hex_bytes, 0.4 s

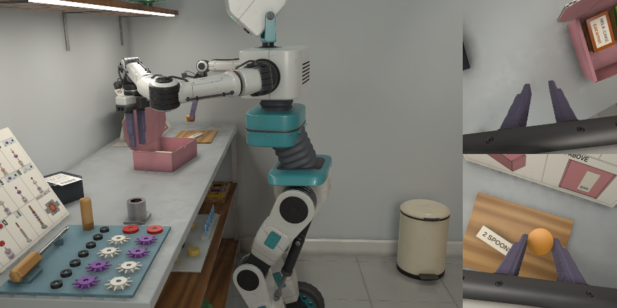R -212 416 2342, -28 96 -1, -5 0 100, 48. L -337 367 1593, 0 100 0, 54 0 84, 35. Base. Camera 512, -1 25 97, 100 3 0

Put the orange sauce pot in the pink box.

86F29878C8C680153AA50800800800800800800B92800800800
